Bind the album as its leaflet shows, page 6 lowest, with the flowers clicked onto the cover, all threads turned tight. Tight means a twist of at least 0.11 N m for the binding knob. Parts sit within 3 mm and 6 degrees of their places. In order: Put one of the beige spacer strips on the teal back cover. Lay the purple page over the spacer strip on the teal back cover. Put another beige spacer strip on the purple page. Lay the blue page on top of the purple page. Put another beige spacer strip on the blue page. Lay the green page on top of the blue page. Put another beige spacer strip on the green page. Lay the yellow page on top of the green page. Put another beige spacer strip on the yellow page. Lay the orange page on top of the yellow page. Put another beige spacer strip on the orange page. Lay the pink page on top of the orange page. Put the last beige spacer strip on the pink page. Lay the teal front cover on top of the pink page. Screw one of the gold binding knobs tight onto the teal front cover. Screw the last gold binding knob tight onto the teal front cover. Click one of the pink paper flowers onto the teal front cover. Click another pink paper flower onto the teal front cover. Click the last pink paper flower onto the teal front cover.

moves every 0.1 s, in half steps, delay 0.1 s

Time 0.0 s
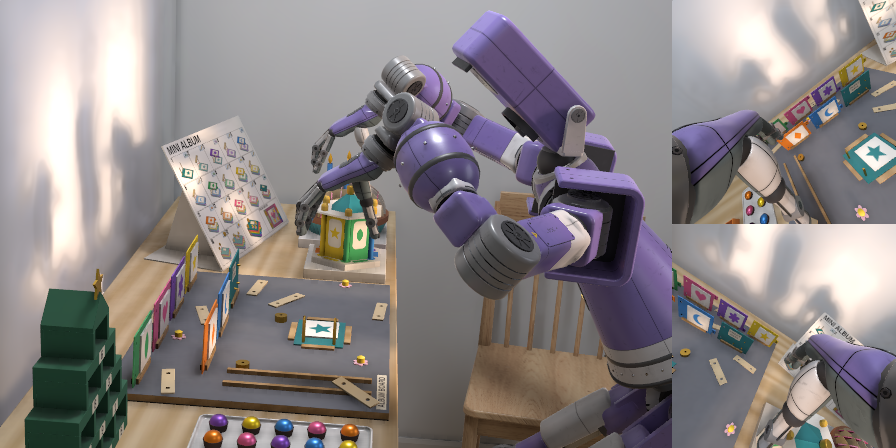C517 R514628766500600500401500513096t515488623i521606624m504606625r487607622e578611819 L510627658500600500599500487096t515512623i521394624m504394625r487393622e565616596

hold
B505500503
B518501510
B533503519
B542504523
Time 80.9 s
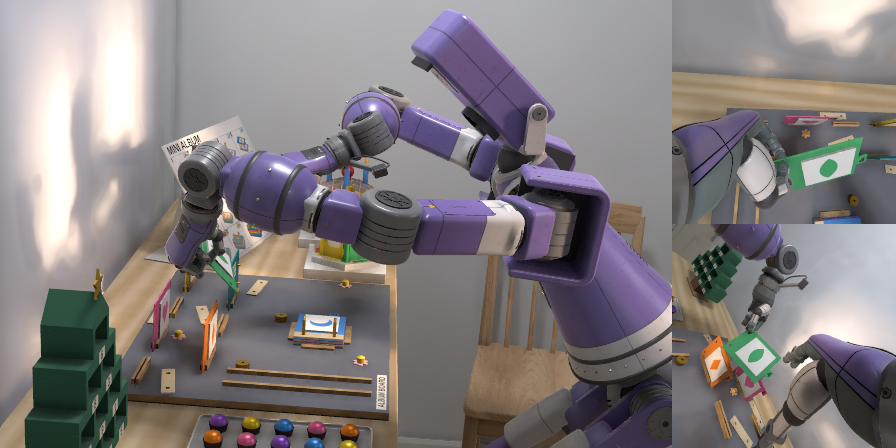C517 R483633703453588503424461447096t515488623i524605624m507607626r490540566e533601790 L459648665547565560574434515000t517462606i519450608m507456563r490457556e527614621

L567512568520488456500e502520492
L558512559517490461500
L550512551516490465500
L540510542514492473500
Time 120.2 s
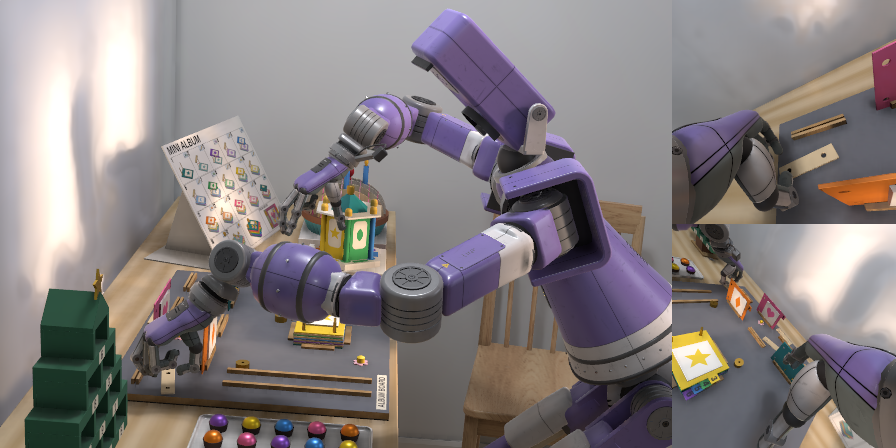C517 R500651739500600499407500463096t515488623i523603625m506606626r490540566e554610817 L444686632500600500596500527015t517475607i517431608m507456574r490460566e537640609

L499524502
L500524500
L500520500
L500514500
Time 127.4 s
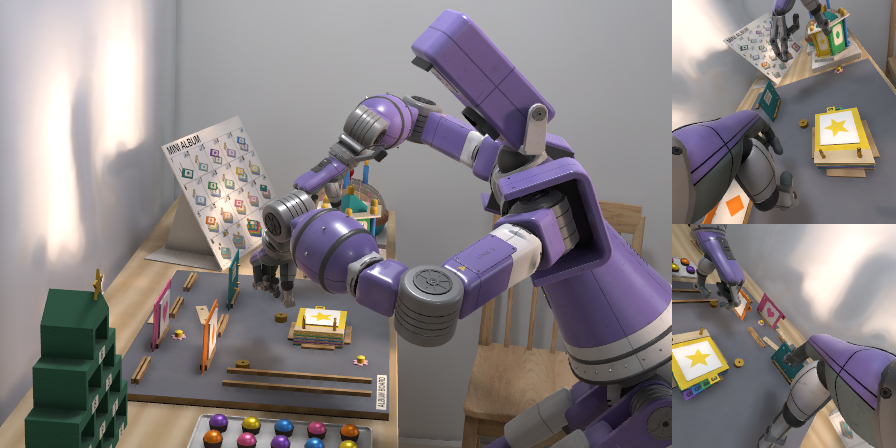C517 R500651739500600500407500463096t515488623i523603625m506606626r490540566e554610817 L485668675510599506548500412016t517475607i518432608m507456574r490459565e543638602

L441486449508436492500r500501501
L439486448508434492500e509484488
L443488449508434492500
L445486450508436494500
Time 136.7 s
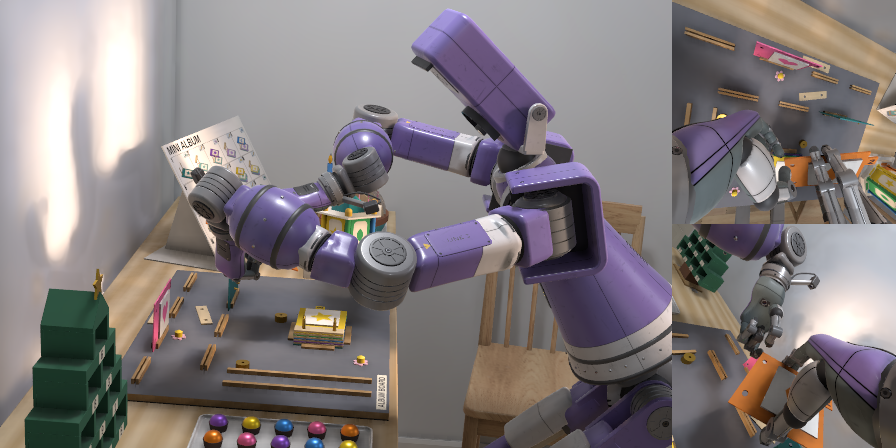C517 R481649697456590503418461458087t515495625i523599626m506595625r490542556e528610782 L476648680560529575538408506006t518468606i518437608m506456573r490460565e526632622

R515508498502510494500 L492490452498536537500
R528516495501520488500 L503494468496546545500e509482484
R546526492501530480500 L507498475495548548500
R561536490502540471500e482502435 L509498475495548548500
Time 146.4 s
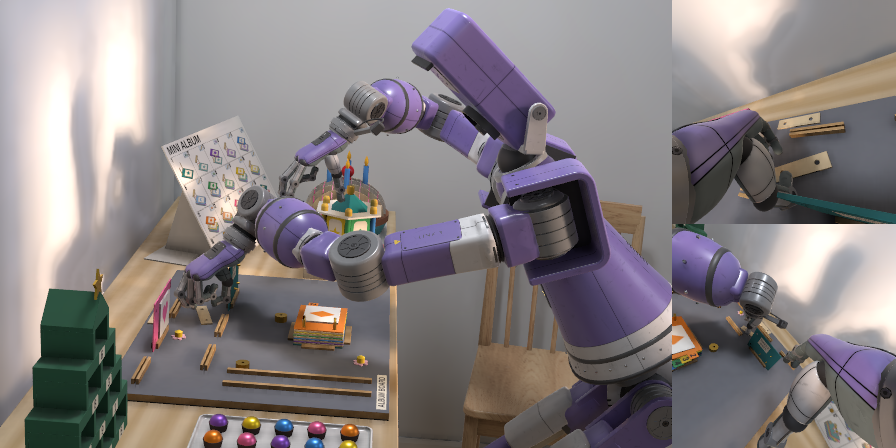C517 R499642760500600500405500468096t515488623i524606624m506607625r490540566e569609826 L450686709500600500587500549015t517474607i517431608m506456574r490460566e520645663

L502520501
L502524501
L500524500
L500520500
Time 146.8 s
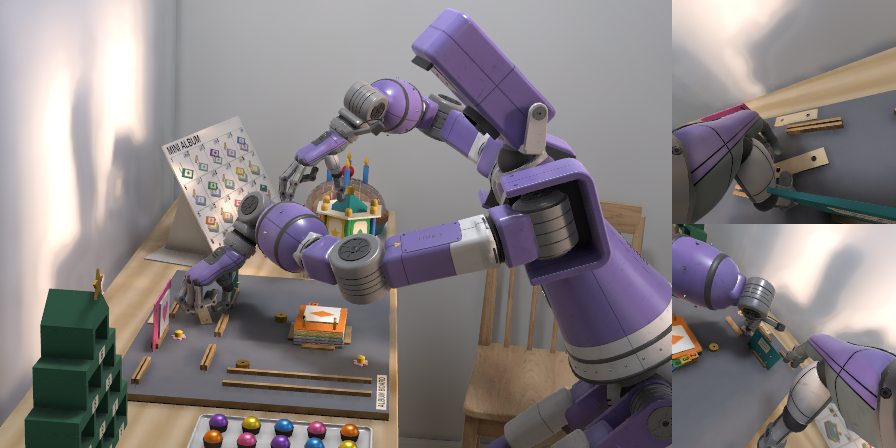C517 R499642760500600500405500468096t515488623i524606624m506607625r490540566e569609826 L450690709500600500587500549015t517474607i517431608m506456574r490460566e521646663

L500514500
L500508500
hold
hold
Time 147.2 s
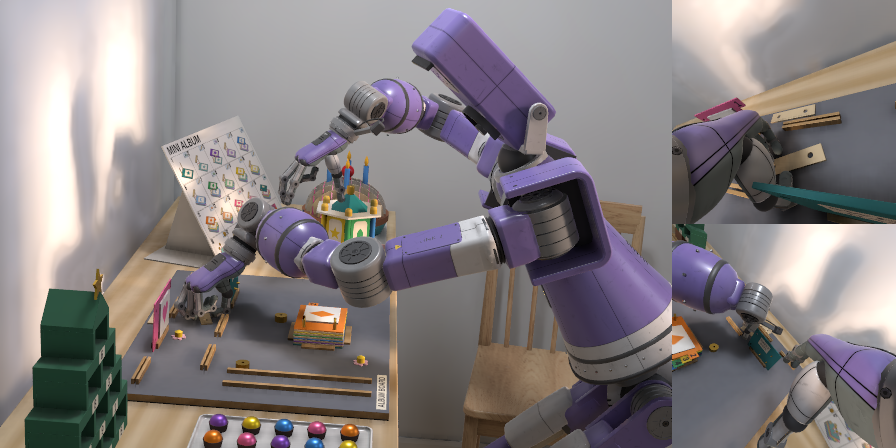C517 R499642760499600500405500468096t515488623i524606624m506607625r490540566e569609826 L450692709500600500587500549015t517474606i517431607m506456574r490460566e521647663

Lt501500500
Lt501495500i501504501
hold
Li500504501
Li500505500
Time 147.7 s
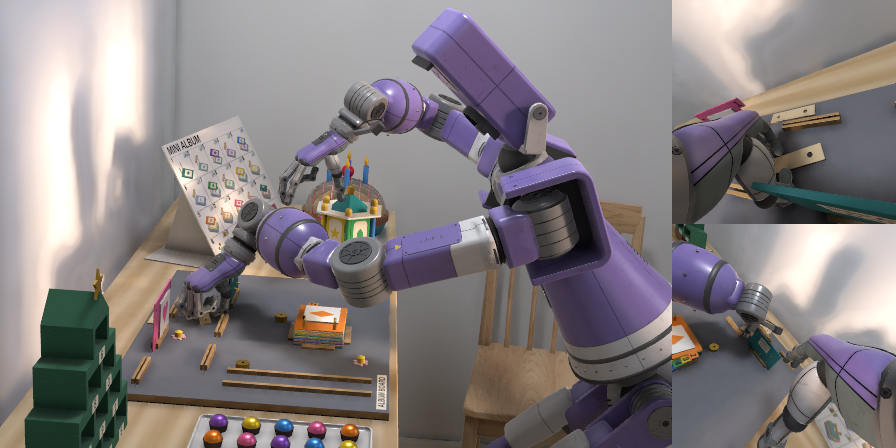C517 R499642760500600500405500468096t515488623i524606624m506607625r490540566e569609826 L450692709500600500587500549010t517470606i518435607m506456574r490460566e521647663

hold
Lt500501499i500502499
Lt500497498i501505498m500500497r500499498
Lt500493496i501508496r500500497
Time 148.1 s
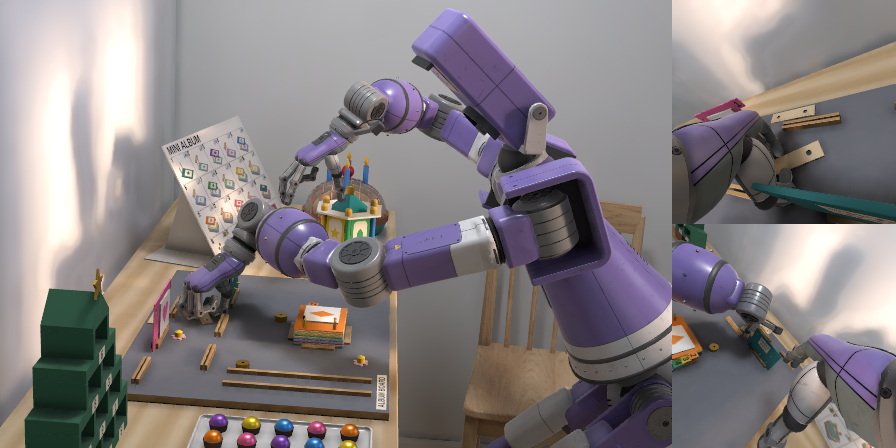C517 R499642760500600500405500468096t515488623i524606624m506607625r490540566e569609826 L450692709500600500587500549009t517471606i518436607m506456574r490460565e521647663

R500504485 L502494501i501507497m500500497r500500497
R501514465501498498500 L502476501t501491497i502509497m500500497r500500497
R503522449501496498500 L499448498m500500497r500500497
R504526439500496500500 L499426498i502509496m500500497r500500497e488462492
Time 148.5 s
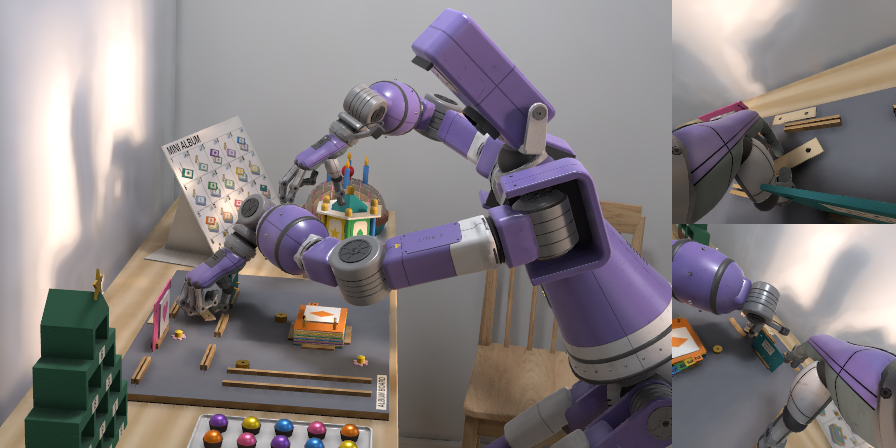C517 R499644755500600500406501467096t515488623i524606624m506607625r490540566e566609825 L450689709500600500587500548008t518470606i518437607m506456570r490460561e521647663

R504526439500496500500e463492477 L504408499500504500500t500491496i501509496m500500497r500499497e485452488
R503524443500496500500 L511394497500512500500
R502516455499496502500 L524414488502530499500m500500497r500499498
R504514464 L541454478502550499500
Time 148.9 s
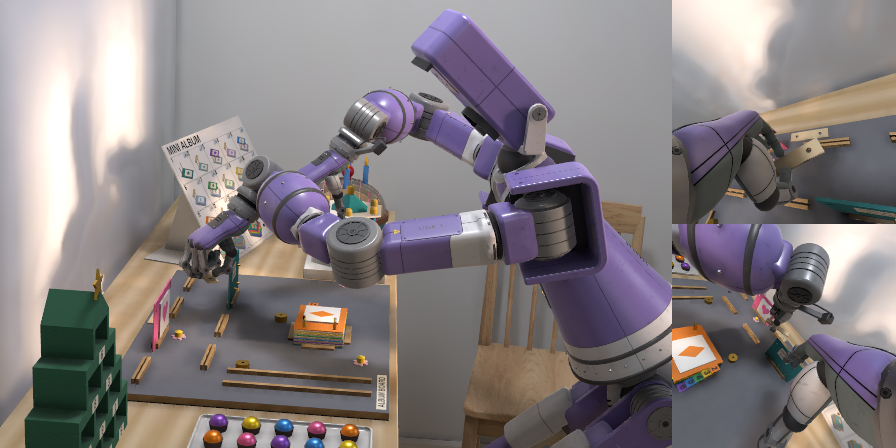C517 R500650743500600501407500464096t515488623i524606624m506607625r490540566e558608819 L452668709500600500591500542008t518470606i518437608m506456566r490459558e518638660

R502510476500498500500 L553486473501560498500m500499497r500499498
L557498474502564499500
L556502476502566499500e528516406
L557502474502566499500e530510413
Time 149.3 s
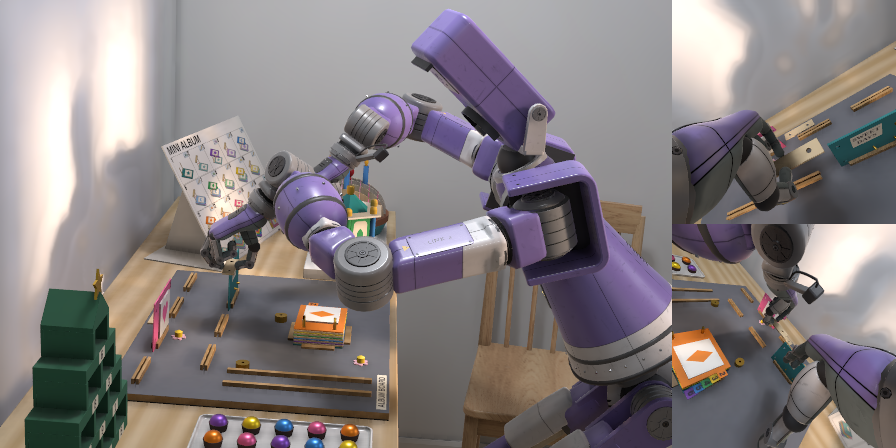C517 R500651739500600501407500463096t515488623i524606624m506607625r490540566e554608817 L463665703500600501600500499008t518470606i518437608m506455563r490458556e521640641

L555502473501566496500e534510422
L555502473503566497500e536508429
L555504473503564497500
L555502473503564497500
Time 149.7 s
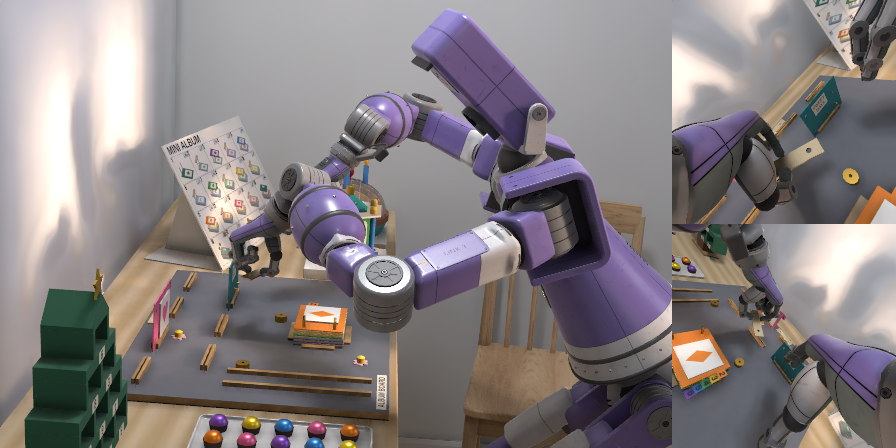C517 R500651739500600500407500463096t515488623i524606624m506607625r490540566e554608817 L475665697502600501588499452008t518470606i518437608m506455563r490458556e528642624

L557502474503566497500
L557502474502568499500
L555502473502566499500
L552502475503564497500
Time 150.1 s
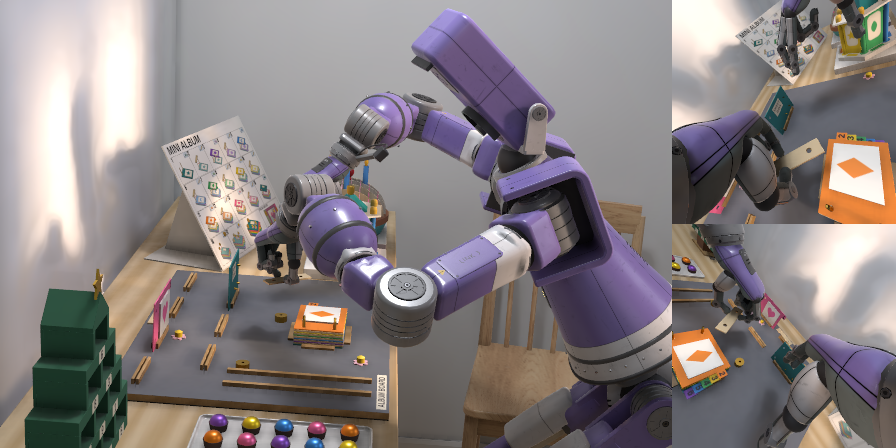C517 R500651739500600500407500463096t515488623i524606624m506607625r490540566e554608817 L487665692503600501554499416008t518470606i518437608m506455563r490458556e535643613

L552502477503562497500
L547502480502556499500
L538518481501546498500
L528538487501534498500
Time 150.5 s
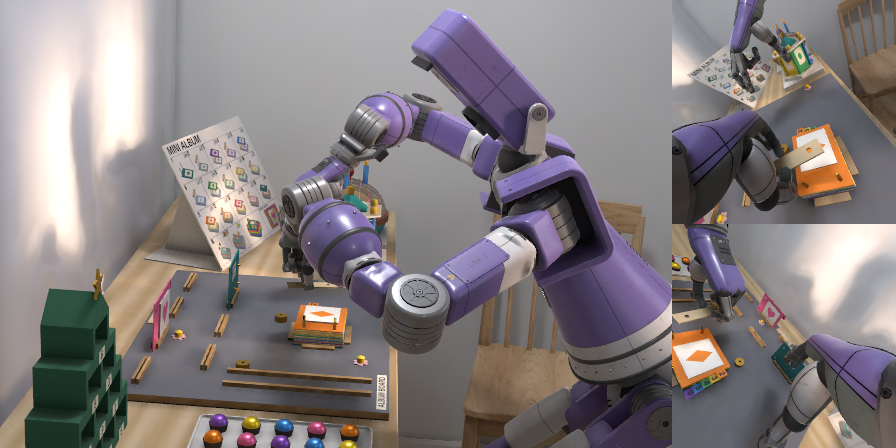C517 R500651739500600500407500463096t515488623i524606624m506607625r490540566e554608817 L498665687504600501515501401008t518470606i518437608m506455563r490458556e539644609

L517548492501520498500
L505544495501508498500
L501532498
hold
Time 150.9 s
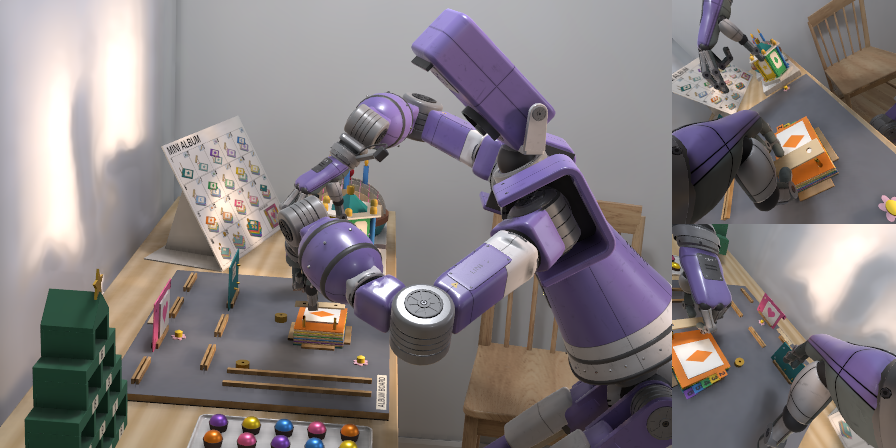C517 R500651739500600501407500463096t515488623i524606624m506607625r490540566e554608817 L501674685505600501501501400008t518470606i518437608m506455563r490458556e542648608

hold
hold
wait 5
L501508498496502501500
L501516498491504502500
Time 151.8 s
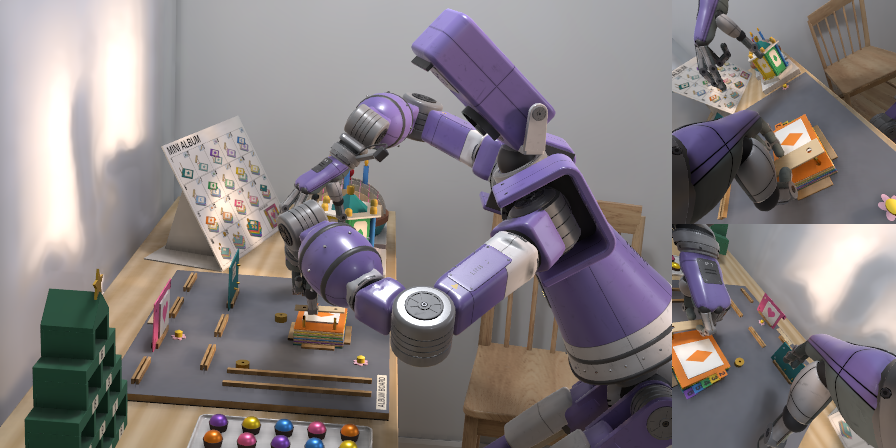C517 R500651739500600501407500463096t515488623i524606624m506607625r490540566e554608817 L501675686505600501502501400008t518470606i518437608m506455563r490458556e542648608

L502516499
L500514500
L500514500e501496496
L500514500e501496496
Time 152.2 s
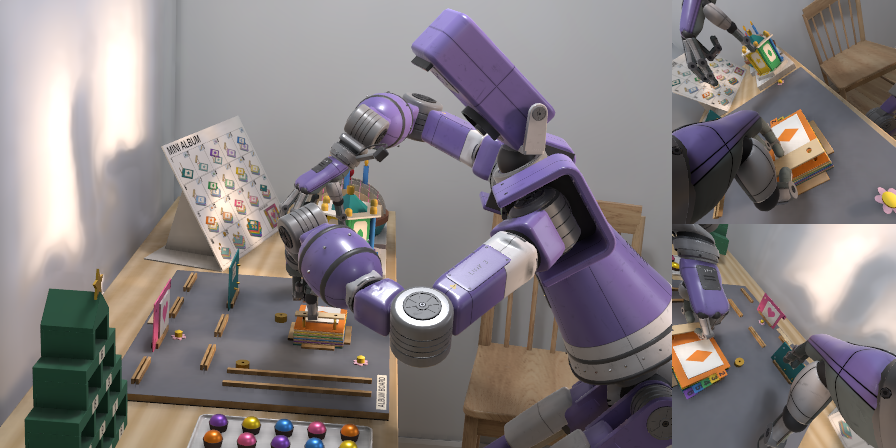C517 R500651739500600501407500463096t515488623i524606624m506607625r490540566e554608817 L501678685504600497500497400008t518470606i518437608m506455563r490458556e542649609

L500514500e502504499
L500514500
L500508500
hold
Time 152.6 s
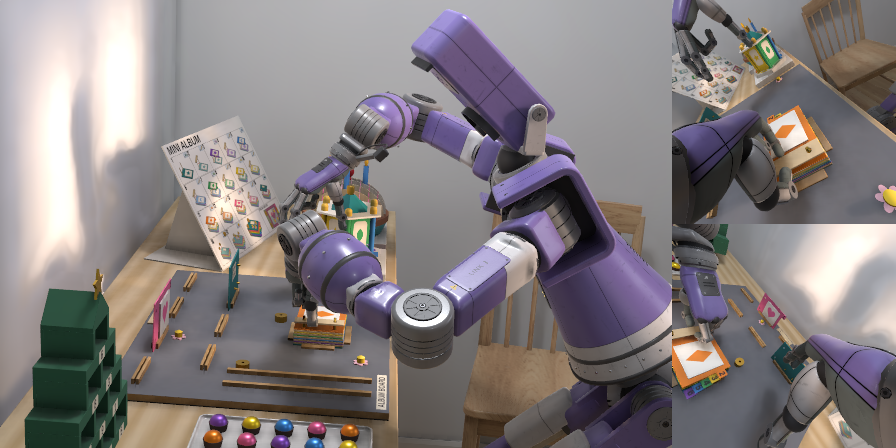C517 R500651739500600501407500463096t515488623i524606624m506607625r490540566e554608817 L501681685504600497500497400008t518470606i518437608m506455563r490458556e542649608

Li502510495r500499500
hold
hold
hold
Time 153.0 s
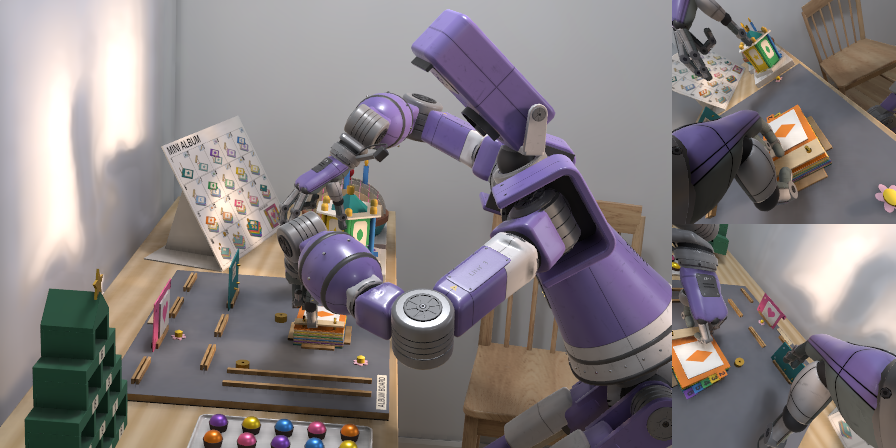C517 R500651739500600501407500463096t515488623i524606624m506607625r490540566e554608817 L501682685504600497500497400008t518470606i518437608m506455563r490457556e542649608

hold
hold
L500504500501502504500
L501506502500504508500
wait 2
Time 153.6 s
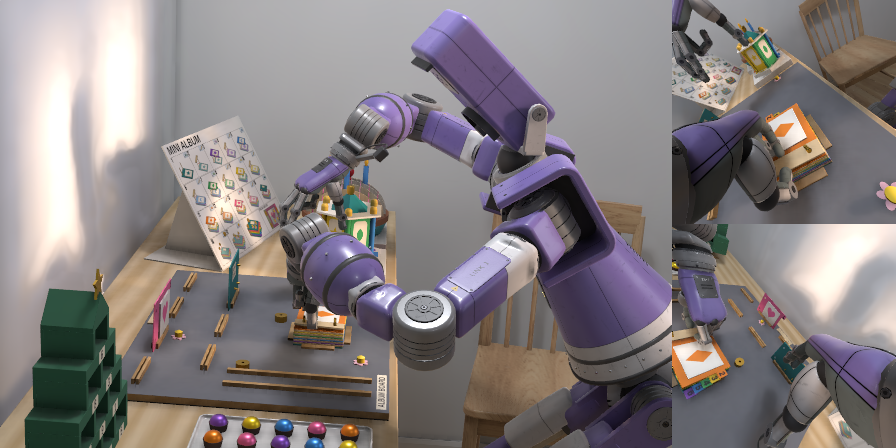C517 R500651739500600501407500463096t515488623i524606624m506607625r490540566e554608817 L501682685501600497499497400008t518470607i518437608m506455563r490457556e543650608

hold
hold
hold
L500502500t500495498i501505498
L500504500t501500500i500501500
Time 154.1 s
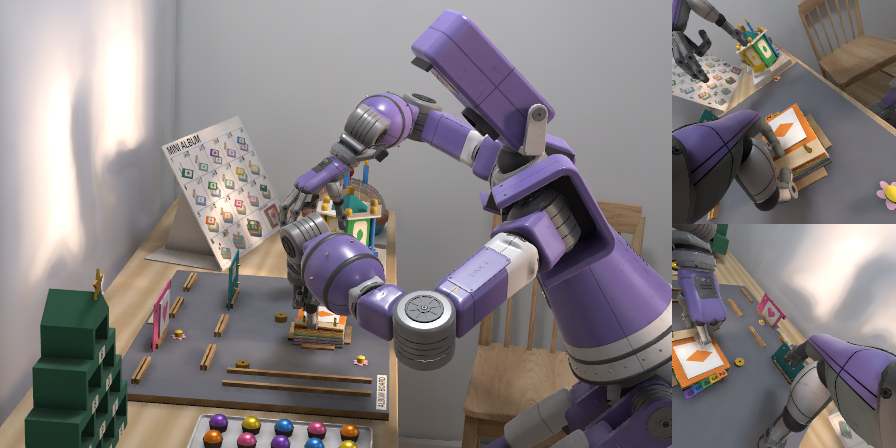C517 R500651739500600501407500463096t515488623i524606624m506607625r490540566e554608817 L501682685501600497498497400008t518470607i518437608m506455563r490457556e543650608

Lt500501500i500499500
Lt500502500i500498500
L500488500t500503500i500497500
L496472499502498501500t499504500i499495500m500501505r500502504
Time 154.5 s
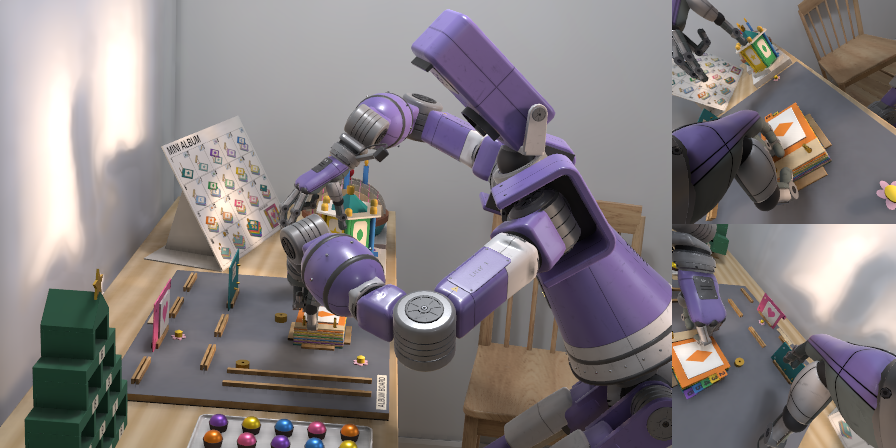C517 R500651739500600501407500463096t515488623i524606624m506607625r490540566e554608817 L501683685501600497498497400010t518471607i518436608m506455563r490457556e543650608

L482456497502488499500m500500506r500503506
L463452492503476497500m500500506r500503507
L440462486506460493500m500500506r500501506
L418474480508444492500m500501505
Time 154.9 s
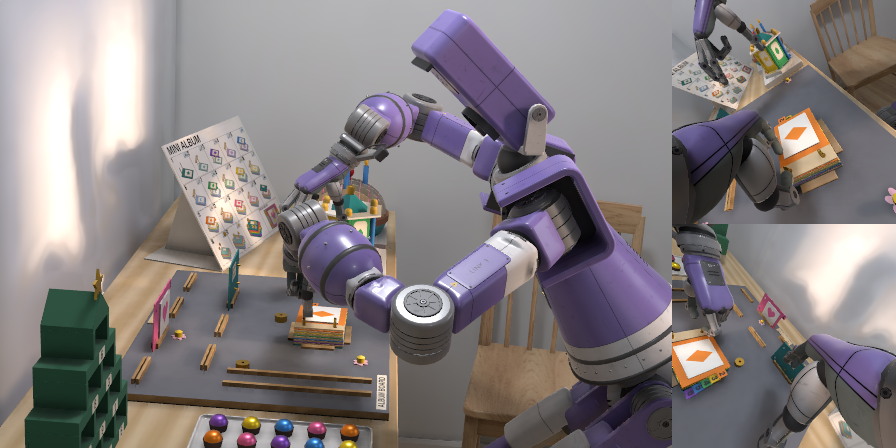C517 R500651739500600501407500463096t515488623i524606624m506607625r490540566e554608817 L497675685502600499507498400016t517475607i517432608m506456569r490460562e541647608

L405482476508436492500
L404484478508436492500m500500502r500500501
L404484478508436492500
L405484476509434490500e481484518
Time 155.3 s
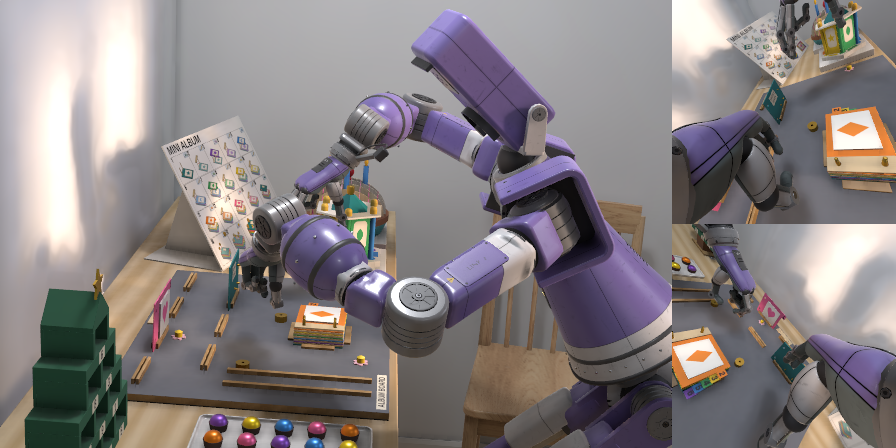C517 R500651739500600501407500463096t515488623i524606624m506607625r490540566e554608817 L479670680508599507549502413015t517475607i517432608m506457574r490460565e539645610

L405482476508434492500e478480519
L407482477508434492500
L406484479508434492500
L406484479508436492500
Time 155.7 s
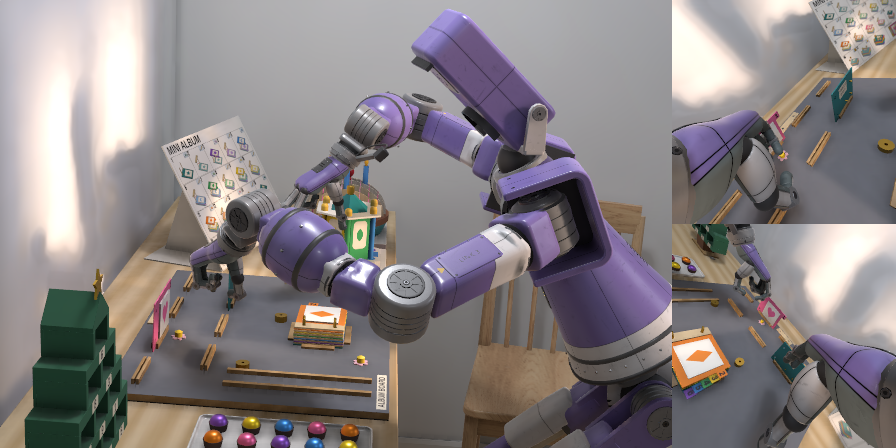C517 R500651739500600501407500463096t515488623i524606624m506607625r490540566e554608817 L458666676510598518584502447016t517475607i517431608m506456574r490460566e533642615

L414486481506440493500
L424486481505446495500
L436490485505454495500
L447498488503462497500
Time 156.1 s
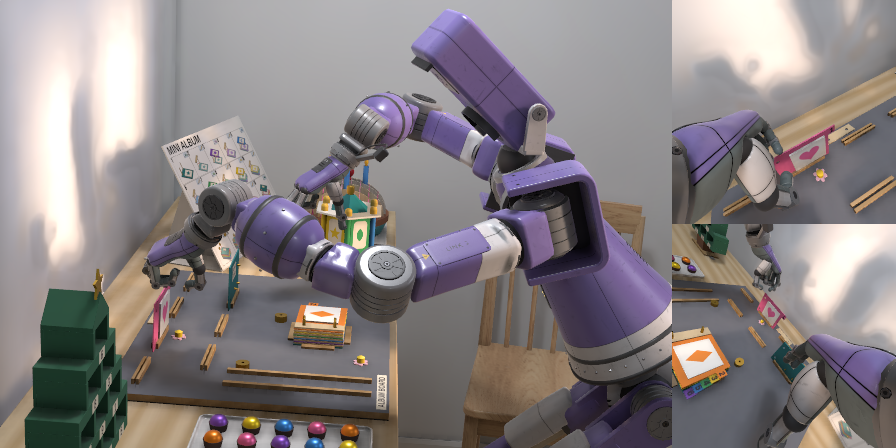C517 R500651739500600501407500463096t515488623i524606624m506607625r490540566e554608817 L440663672506596528599498488016t517475607i517431608m506456574r490460566e526637624

L467516493501476498500
L482528497500488500500
L494524498
hold
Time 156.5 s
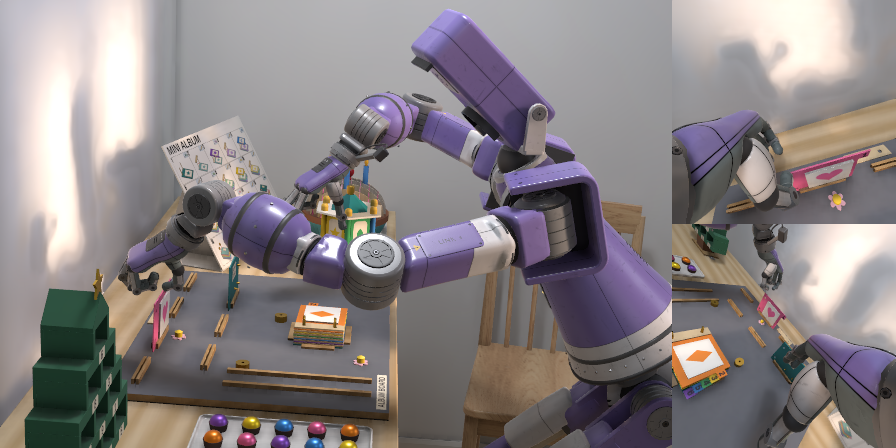C517 R500651739500600501407500463096t515488623i524606624m506607625r490540566e554608817 L432665670503595530600495507016t517475607i517431608m506456574r490460566e523636630

R500500500
L500500500
hold
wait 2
L502512501502500501500t500495500i500505500
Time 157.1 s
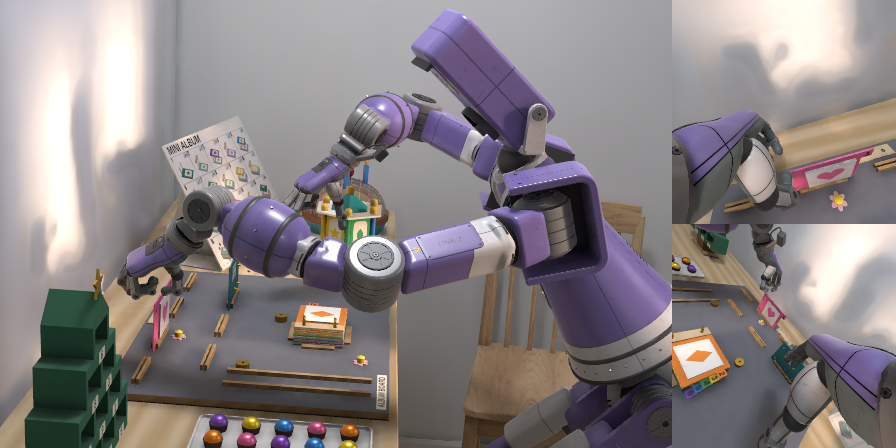C517 R500651739500600501407500463096t515488623i524606624m506607625r490540566e554608817 L432666670502595530600495508016t517475607i517431608m506456574r490460566e523637630

L502524501
L502528499i500505500
L500524500t500498500
L500520500
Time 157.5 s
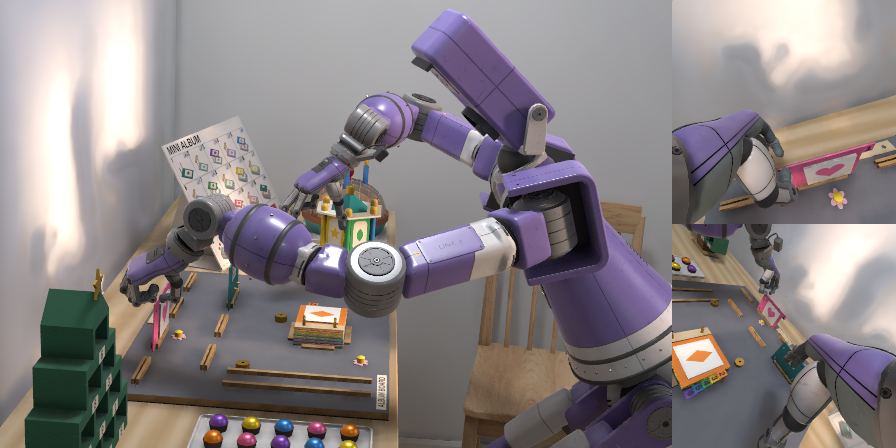C517 R500651739500600501407500463096t515488623i524606624m506607625r490540566e554608817 L432670670502595531600496508009t517470607i518436608m506456574r490460566e524639630

L500516500t500502499i500502499
L500508500t500498498i501505498m500500498r500500498
L500502500t500501500i500501500m500500501r500500501
Lt500496499i500503499m500500499r500500499
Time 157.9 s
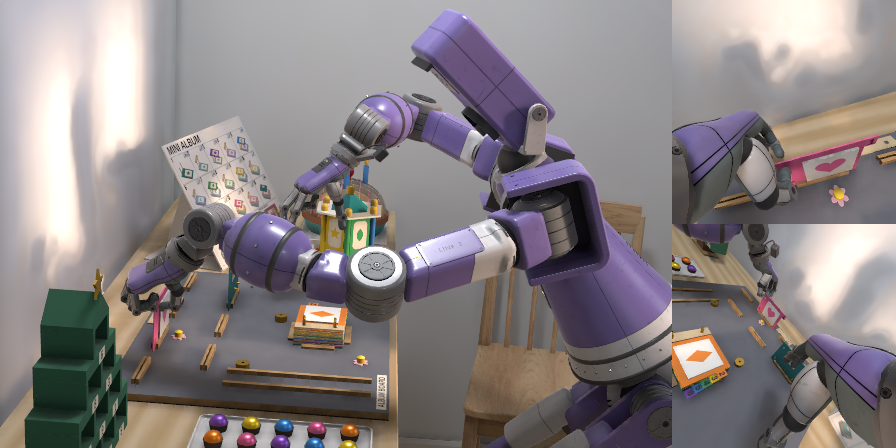C517 R500651739500600501407500463096t515488623i524606624m506607625r490540566e554608817 L432674670502595531600496508007t517470606i518439607m506456574r490460565e525640630

Lt500500501i499498501m500500501r500500501
hold
Lt500497501i500504501
Lt500496500
Lt500495500i501505500
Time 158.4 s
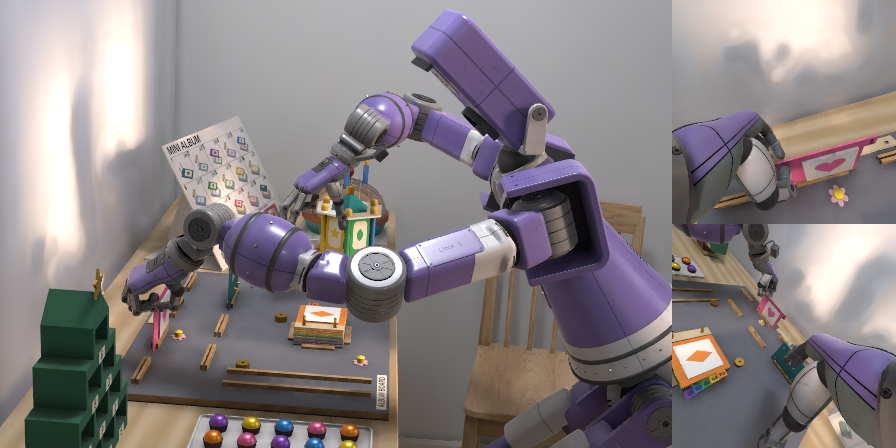C517 R500651739500600501407500463096t515488623i524606624m506607625r490540566e554608817 L432674670502595531600496508003t517467607i518441608m506457574r490460566e525641630

Li501506500
hold
Lt500498500i500505500
Lt500498500i500503499
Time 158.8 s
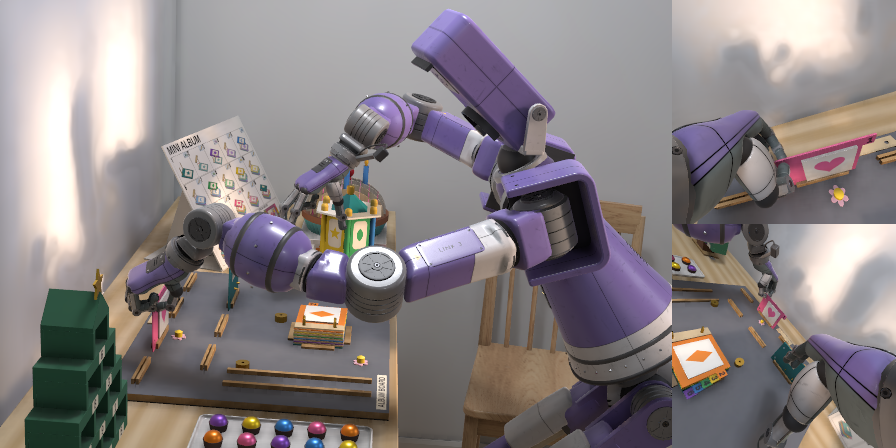C517 R500651739500600501407500463096t515488623i524606624m506607625r490540566e554608817 L432674670502595531600496508000t517463607i519447609m506457574r490460566e525641630

Lt501499498i501503497
Lt501492494i502509493m500500498r500499498
Lt502486490i503515489m500500497r500500497
R494494486501498504500 L500494500t502485490i503515489m500500497r500500497
R485482463502496515500 L500482500t502484490i503516489m500500497r500500497
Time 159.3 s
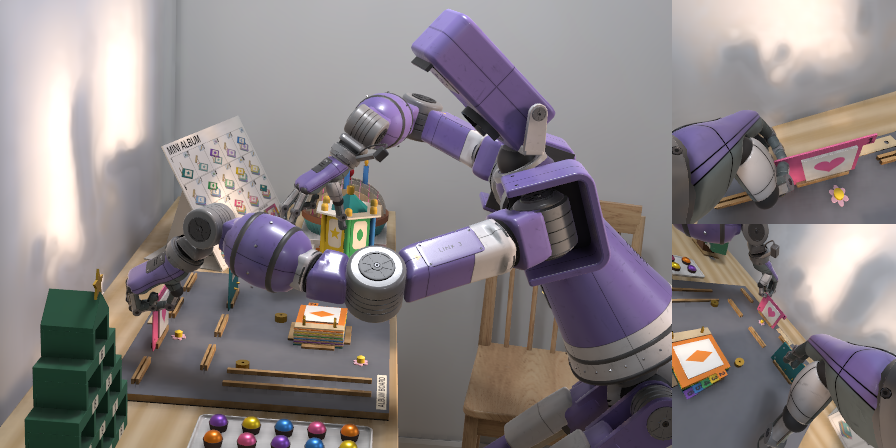C517 R500651739500600501407500463096t515488623i524606624m506607625r490540566e554608817 L432674670502595531600496508000t518462605i520449607m506456572r490459564e525641630

R474468437504492524500 L506464502501500496500m500500497r500500497
R467458416504488530500e449472445 L514448504505498491500m500500497r500500497e495468496
R461454407505486535500e445472435 L532446511511492476500m500500497r500500497
R463456409505488536500e449478434 L555458517517488459500
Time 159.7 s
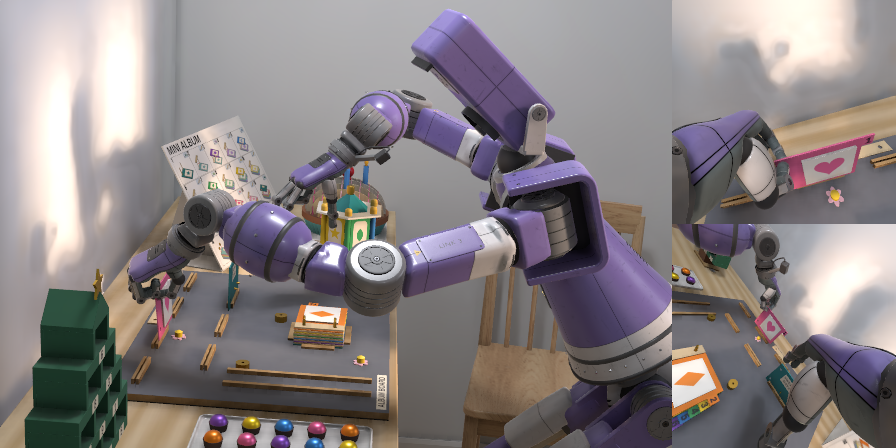C517 R495645727484599503410487457096t515488623i524606624m506607625r490540566e546605809 L433667670504595532599493508000t518462606i519450607m506456569r490460560e524637629

R466460418504490532500e457482437 L572470524523484446500m500500497r500499497
R471468430503490528500e467486445 L579476523526484443500
R476474444502492523500e476490458 L582478525526484441500m500500497
R482478458502494517500 L582478526526484441500m500499498r500499499
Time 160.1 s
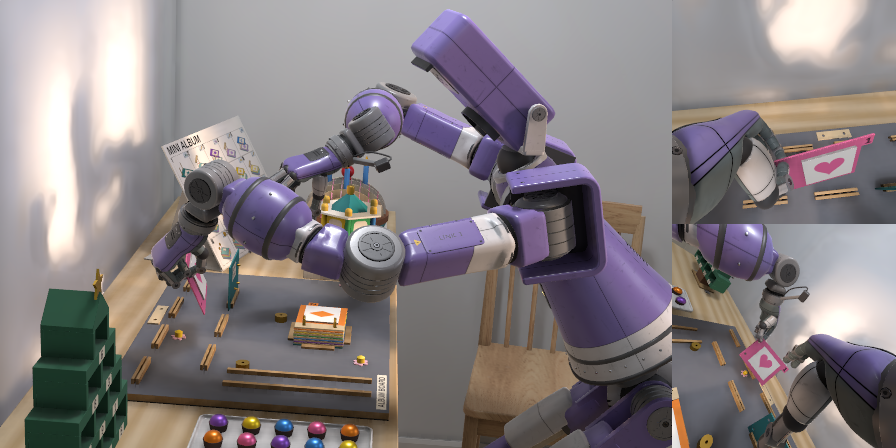C517 R486636709461592504420468450096t515488623i524606624m506607625r490540566e537600795 L449659675531582548589457515000t518462606i519450607m507456565r490459557e523632630

R489486472501496511500 L580480526526484443500
R495494488 L573484522522486448500
L565484520519486453500e509508482
L559486518518488457500e511500474
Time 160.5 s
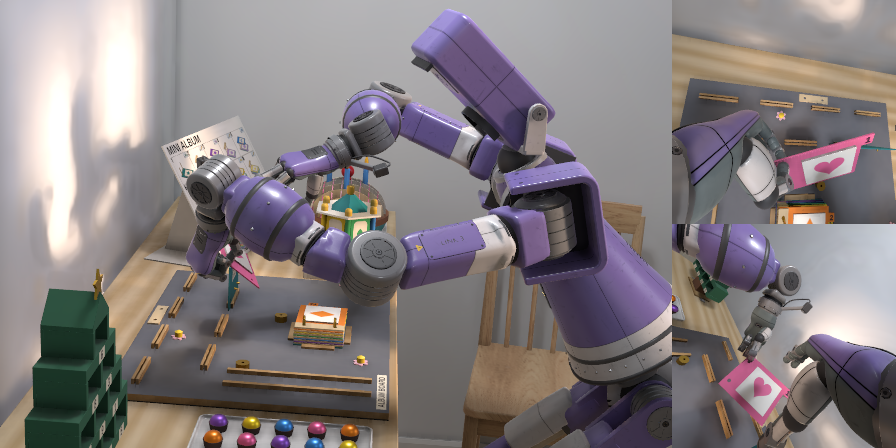C517 R483633702454589503424462447096t515488623i524606624m506607625r490540566e534599790 L466653681552554566563424513000t518462606i519450607m507455563r490458556e524635629

L548488513516490465500e513502475
L539494511514494473500e511510482
L527496507509496482500
L512498503505498491500
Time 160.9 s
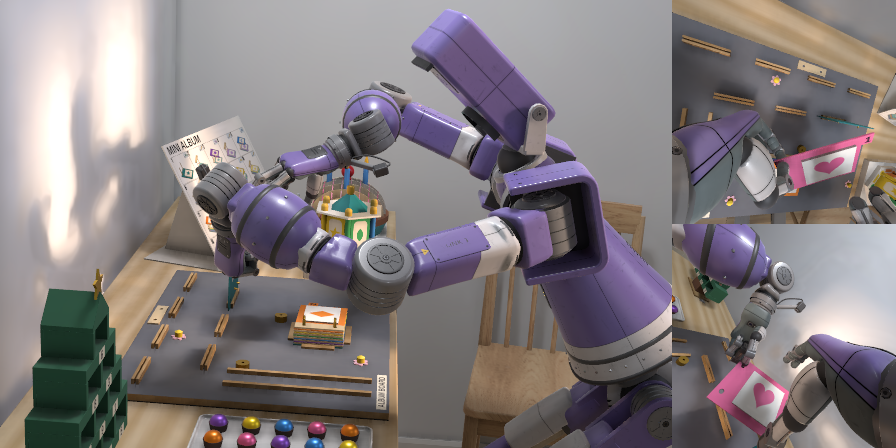C517 R483633702453588503424462447096t515488623i524606624m506607625r490540566e534599790 L477650685558532575541409508000t518462606i519450607m507455563r490458556e526636624

hold
hold
hold
hold
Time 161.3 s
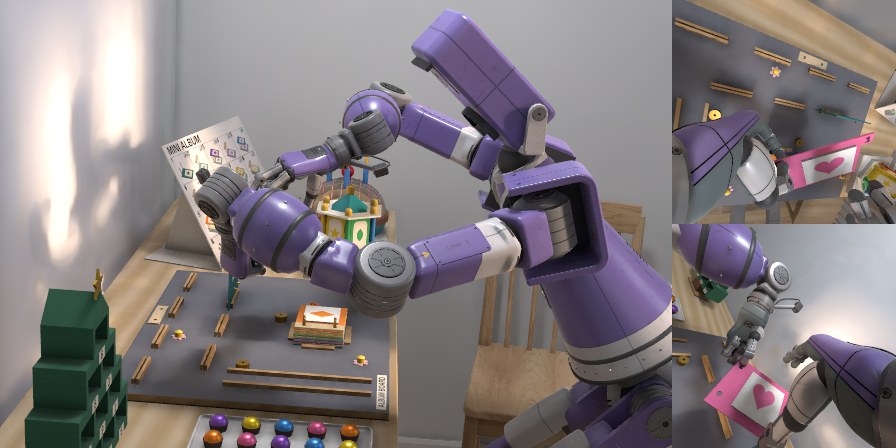C517 R483633702454589503424462447096t515488623i524606624m506607625r490540566e534599790 L479649685558528576537407506000t518462606i519450607m507455563r490458556e527636623

R495524486499502498500
R491546473497504495500
R487558472497504495500
R485554479497504495500e484524477
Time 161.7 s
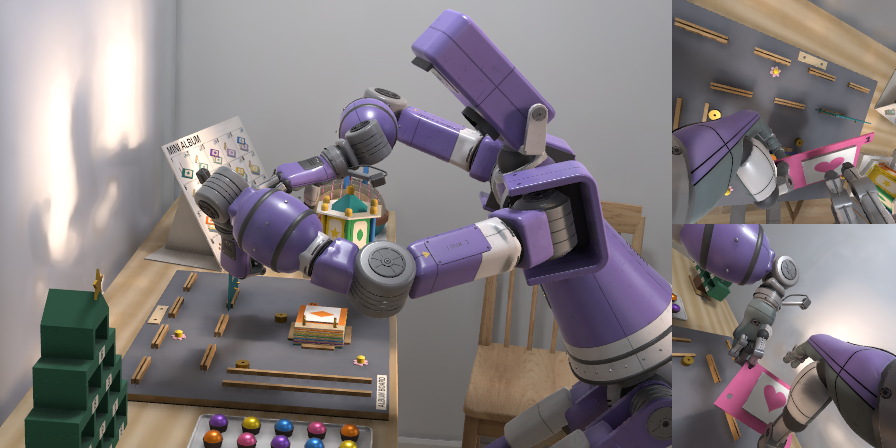C517 R482639699456590503423463449096t515488623i524606624m506607625r490540566e532602787 L479649685558528576537407506000t518462606i519450607m507455563r490458556e527636623

R486544490
R488530497
R494518500
hold
